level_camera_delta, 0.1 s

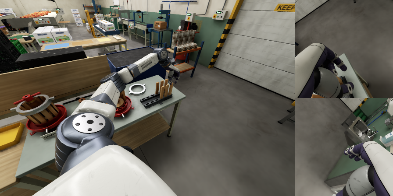R 612 101 -122, 0 100 0, 76 0 65, 96, tips 15 -12 123, 21 106 124, 4 106 125, -13 107 122, -28 104 102. L 184 413 616, 4 98 -19, -90 -5 -44, 15, tips 15 -26 124, 15 -68 125, 7 -43 74, -10 -40 66, -22 -39 60. Head 50 43. Camera 649, 0 68 74, 100 0 0

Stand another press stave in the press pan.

R500500500 L489500513502482506500t500500500i500500500m500500499r500500500l500500499 E499500
